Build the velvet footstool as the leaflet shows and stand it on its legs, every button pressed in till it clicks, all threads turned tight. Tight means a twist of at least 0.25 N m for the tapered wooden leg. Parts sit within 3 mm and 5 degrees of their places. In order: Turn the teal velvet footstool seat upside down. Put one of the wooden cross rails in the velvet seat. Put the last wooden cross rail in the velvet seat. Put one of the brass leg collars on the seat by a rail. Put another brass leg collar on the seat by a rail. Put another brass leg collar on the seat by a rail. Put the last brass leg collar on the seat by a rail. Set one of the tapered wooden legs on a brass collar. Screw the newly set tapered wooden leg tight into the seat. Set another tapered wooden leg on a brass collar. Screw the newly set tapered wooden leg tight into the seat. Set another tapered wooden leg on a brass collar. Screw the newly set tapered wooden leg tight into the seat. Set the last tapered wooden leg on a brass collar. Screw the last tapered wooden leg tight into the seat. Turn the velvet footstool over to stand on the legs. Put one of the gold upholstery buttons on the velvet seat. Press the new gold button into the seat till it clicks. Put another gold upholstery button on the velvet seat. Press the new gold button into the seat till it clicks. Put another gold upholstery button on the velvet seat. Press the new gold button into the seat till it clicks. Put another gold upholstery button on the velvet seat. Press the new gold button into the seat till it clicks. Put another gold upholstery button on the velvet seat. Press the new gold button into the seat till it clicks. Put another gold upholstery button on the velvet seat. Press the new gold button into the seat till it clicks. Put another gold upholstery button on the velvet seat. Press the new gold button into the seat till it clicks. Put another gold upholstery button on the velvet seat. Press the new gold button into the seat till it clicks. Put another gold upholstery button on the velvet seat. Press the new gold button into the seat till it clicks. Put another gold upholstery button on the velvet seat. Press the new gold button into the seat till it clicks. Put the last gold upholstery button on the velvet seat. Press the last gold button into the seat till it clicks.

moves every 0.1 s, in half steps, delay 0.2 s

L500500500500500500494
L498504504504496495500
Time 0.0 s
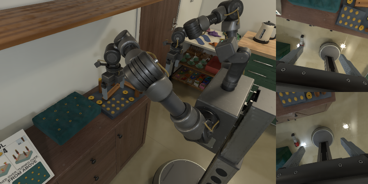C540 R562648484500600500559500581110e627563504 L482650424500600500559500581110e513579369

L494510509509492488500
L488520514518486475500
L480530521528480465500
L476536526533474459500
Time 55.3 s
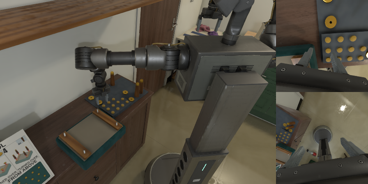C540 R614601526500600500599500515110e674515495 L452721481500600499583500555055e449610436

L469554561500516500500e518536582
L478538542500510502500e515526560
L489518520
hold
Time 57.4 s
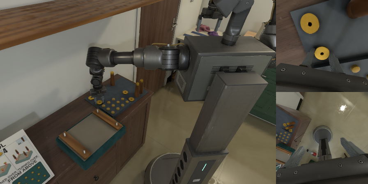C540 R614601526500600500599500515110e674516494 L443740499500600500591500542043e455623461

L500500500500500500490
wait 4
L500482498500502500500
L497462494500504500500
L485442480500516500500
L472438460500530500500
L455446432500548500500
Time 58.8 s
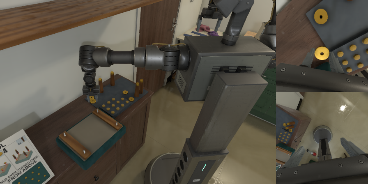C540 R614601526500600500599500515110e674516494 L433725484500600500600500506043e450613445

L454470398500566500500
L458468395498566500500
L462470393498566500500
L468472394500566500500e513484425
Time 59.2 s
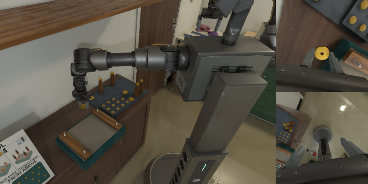C540 R613601526500600500599500515110e674516494 L423720464500600501592500460043e450608428

L469472391500566500500e515484425
L475470390500564500500e520478428
L479470388500564500500e520476434
L483472389500564500500
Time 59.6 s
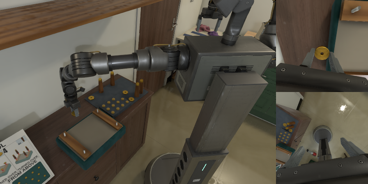C540 R613601526500600500599500515110e674516495 L416714442500600500564500423043e452604413

L486476391500564500500
L490486392500560502500
L493500402500554502500
L498514432500538500500
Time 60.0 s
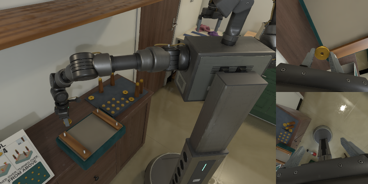C540 R614601526500600500599500515110e674516494 L413709419500600500525500403043e456599401

L498520462500524500500
L500514488
hold
L500500500
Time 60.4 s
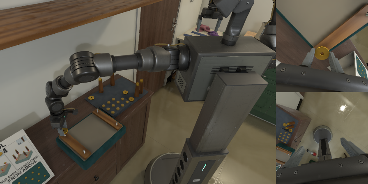C540 R614601526500600500599500515110e674516494 L412711406500600500501500400043e458597398

hold
hold
hold
L502502500
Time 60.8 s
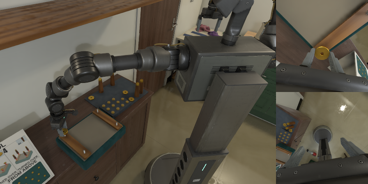C540 R614601526500600500599500515110e674516494 L412712406500600500501500400043e458597398

L502504500
L502508500
L500508500
L500510500
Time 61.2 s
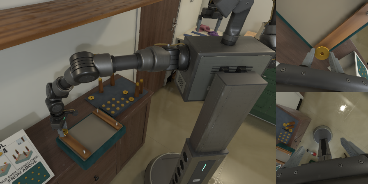C540 R613601526500600500599500515110e674516494 L412713406500600500501500400043e458598398

L500510500
L500510500
L500510500
L500510500
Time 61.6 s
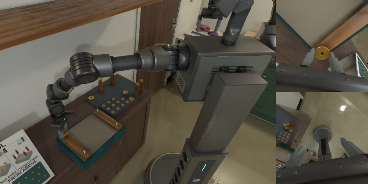C540 R613601526500600500599500515110e674516494 L412715406500600500501500400043e457599399

L500510500
L502508500
L502510500
L502510500
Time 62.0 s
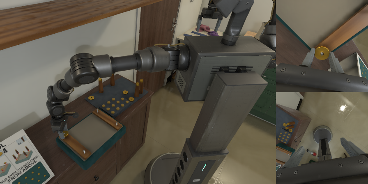C540 R614601526500600500599500515110e674516494 L412717406500600500501500400043e457601400

L500510500
L500510500
hold
L500502500
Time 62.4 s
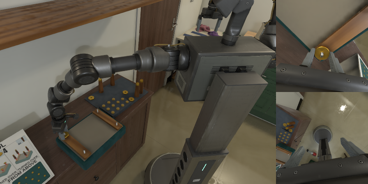C540 R614601526500600500599500515110e674516494 L412719406500600500501500400043e456602401

hold
hold
L500502500500500500512
hold
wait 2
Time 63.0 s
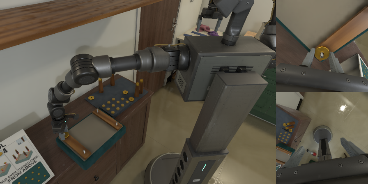C540 R614601526500600500599500515110e674516494 L412720406500600500501500400043e456603402

L500498500
L502482502
L503464506e509480478
L504448526
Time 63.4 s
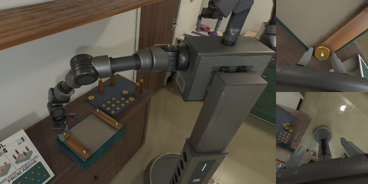C540 R613601526500600500599500515110e674516494 L412720406500600500501500400055e456603402

L508446551
L512466577498498500500
L513490597
L514512607500498498500
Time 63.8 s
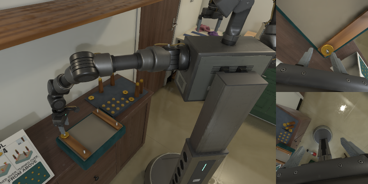C540 R614601526500600500599500515110e674516495 L413710413500600500501500400055e457597398

L514524605500498498500
L514528605500496500500
L514526605
L514526605502496500500
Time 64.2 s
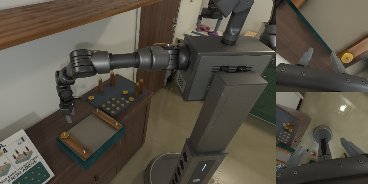C540 R613601526500600500599500515110e674516494 L416712434500600499503499400055e454599407

L514528607
L514528605500498500500
L514528605500498500500
L514528605500496500500
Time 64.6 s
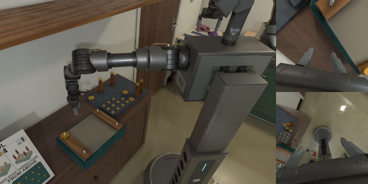C540 R614601526500600500599500515110e674516494 L419718456500600500505500400055e451605421

L516528603
L514526605500498500500e506528594
L514526605500498502500
L512524607500496502500
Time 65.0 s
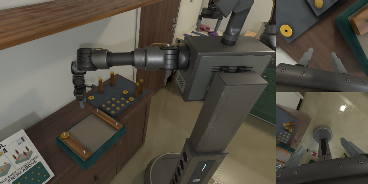C540 R613601526500600500599500515110e674516495 L422724477501600500507500400055e450612438

L515528603
L513530597500498500500
L511532589500498500500
L510532565
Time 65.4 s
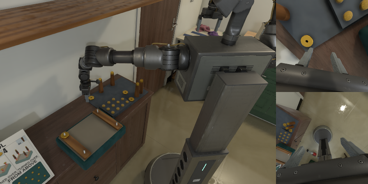C540 R614601526500600500599500515110e674516494 L424730498500600500509500400055e453619458

L506528540
L502516514
L501506504
hold
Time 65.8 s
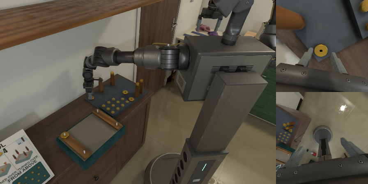C540 R614601527500600500599500515110e674516494 L426736510500600499510499401055e460628473

hold
hold
L500508500
L498516498
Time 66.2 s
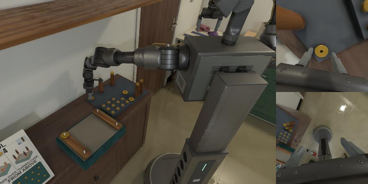C540 R613601526500600500599500515110e674516494 L426736510500600500510500401055e461628474

L498522498
L498520500
L498512500
hold
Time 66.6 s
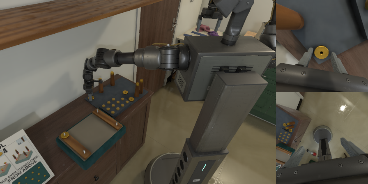C540 R614601526500600500599500515110e674516495 L425739510500600500510500401055e462631476

hold
L500500500500500502460
L500500500500500500460
L500500500500500500460
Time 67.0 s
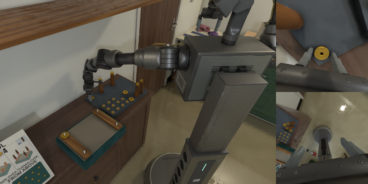C540 R614601526500600500599500515110e674516495 L425740510500600500510500401055e463633476

L500498500500500500490
L500498500500500500490
L500500500500500500490
L502500500
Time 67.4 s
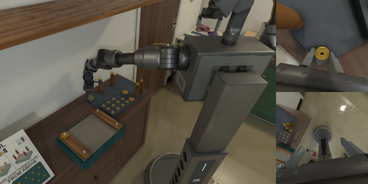C540 R614601526500600500599500515110e674516495 L425740510500600500510500401043e463633476

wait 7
L500498500
hold
hold
L500480498
L501460494500496500500
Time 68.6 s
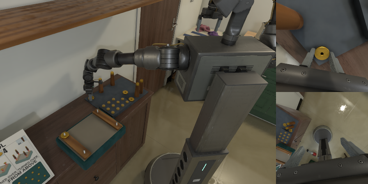C540 R614601526500600500599500515110e674516494 L425740510500600500510500401043e463633476

L504442473500490500500
L508436448500482500500
L512442421502474500500
L518454402502466498500
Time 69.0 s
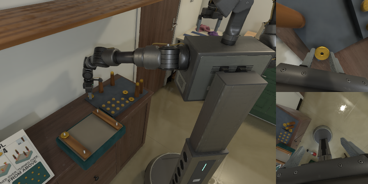C540 R613601527500600500599500515110e674516495 L425734509500600500513500401043e459626471

L518460392500462498500
L518460394500462498500
L519460396500464498500
L518460394500462500500
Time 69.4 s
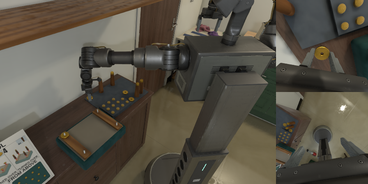C540 R613601526500600500599500515110e674516495 L428723490500600500535500406043e451615447

L518464392500462500500
Re498500500 L518470390500462498500e513464399
L518478390500462498500
L520486390500460498500
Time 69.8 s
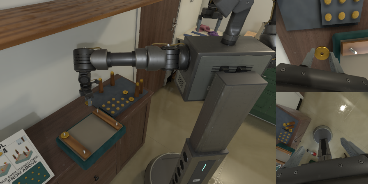C540 R614601526500600500599500515110e674516495 L432716469499600500558501419043e450606425

L519488388498460500500
L518488390500462500500
L518490390500462500500e536476416
L519490388500462498500
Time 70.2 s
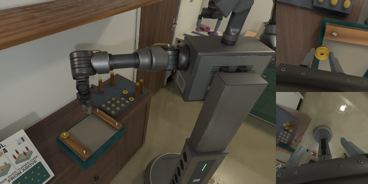C540 R613601526500600500599500515110e674516495 L436712446500600500578500438043e454599406

L520490390500462500500
L518490388500460500500
L518490390500460500500e551482425
L518490390500462500500
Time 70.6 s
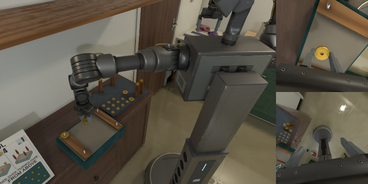C540 R614601526500600500599500515110e674515495 L439710423500600500592500461043e462594389

L519490388500462500500
L520490390500460500500
L517498398500464500500
L514506407498468500500
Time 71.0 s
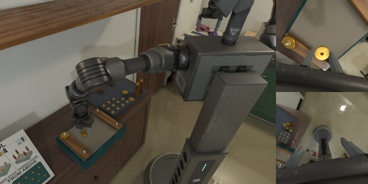C540 R614601526500600500599500515110e674516495 L443708401500600500599500488043e473590375

L511516436498478500500
L507520465500486500500
L502516488500494500500
L499506496
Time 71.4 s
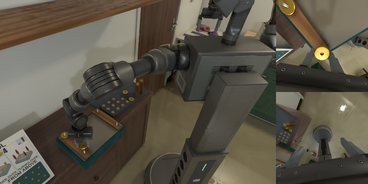C540 R614601526500600500599500515110e674516495 L446709382500600500599500511043e481590367

hold
hold
hold
L502500502
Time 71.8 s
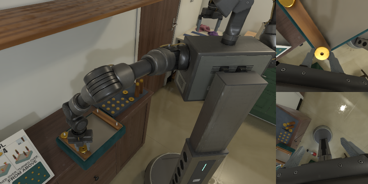C540 R613601526500600500599500515110e674516495 L446712380500600500599500513043e481592366

L502502502
L502506502
L502508500e503512495
L500510500
L500508500
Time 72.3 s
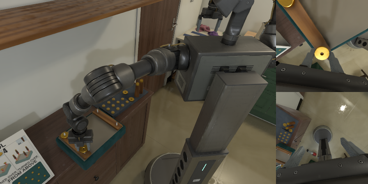C540 R614601526500600500599500515110e674516495 L447712381500600500599500513043e481592366

L502510500
L502510500
L500510500
L500510500
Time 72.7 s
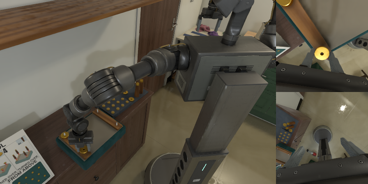C540 R614601526500600500599500515110e674516495 L447714381500600500599500513043e482595366

L500510500
L500510500
L500510500
L500510500
